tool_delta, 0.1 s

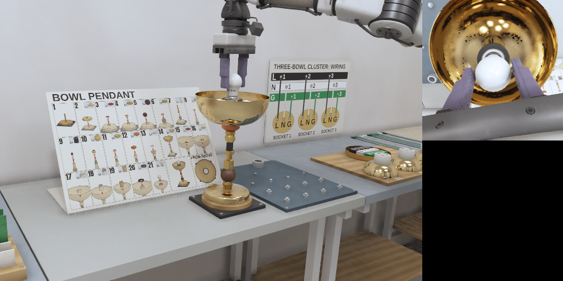R 61 107 1077, 1 100 -1, -69 0 -72, 52. Base. Camera 425, 1 23 97, 100 -4 0

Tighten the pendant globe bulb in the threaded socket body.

R501500500500500494460 B500500500
